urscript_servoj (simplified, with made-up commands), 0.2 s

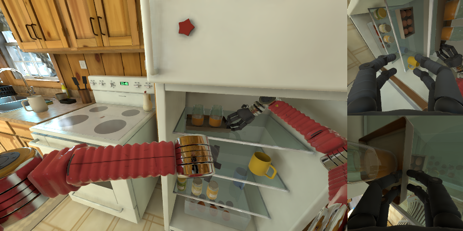R joints 2 78 24 76 -77 80 -71, 486 -646 67, 55 33 -77, -42 -69 -60, 3, tips 18 -8 147, 18 11 145, -18 10 146, -18 -5 146. L joints 94 -13 -86 106 -129 70 61, 333 -317 88, 33 -64 -70, 32 -62 72, 39, tips 19 28 146, 18 -27 146, -18 -27 146, -18 27 147. Torso joints 380. Camera 123 -46 421, 78 -46 -42, -50 -86 0
right: servoj([0.0360, 1.3578, 0.4121, 1.3206, -1.3456, 1.3941, -1.2390])
right: rq_move(250)
right: set_thumb([0.018, -0.008, 0.147])
right: set_index([0.018, 0.011, 0.145])
right: set_middle([-0.018, 0.010, 0.146])
right: set_ring([-0.018, -0.005, 0.146])
left: servoj([1.6408, -0.2250, -1.4973, 1.8415, -2.2568, 1.2206, 1.0713])
left: rq_move(176)
left: set_thumb([0.019, 0.028, 0.146])
left: set_index([0.018, -0.027, 0.146])
left: set_middle([-0.018, -0.027, 0.146])
left: set_ring([-0.018, 0.027, 0.147])
set_torso([0.380])

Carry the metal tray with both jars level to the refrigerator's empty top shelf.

right: servoj([0.0215, 1.3258, 0.4596, 1.3235, -1.3510, 1.4002, -1.2474])
right: rq_move(248)
right: set_thumb([0.018, -0.008, 0.146])
right: set_index([0.018, 0.012, 0.145])
right: set_middle([-0.018, 0.011, 0.146])
right: set_ring([-0.018, -0.006, 0.146])
left: rq_move(177)
left: set_thumb([0.019, 0.028, 0.147])
left: set_index([0.018, -0.028, 0.146])
left: set_middle([-0.018, -0.028, 0.146])
left: set_ring([-0.018, 0.027, 0.146])
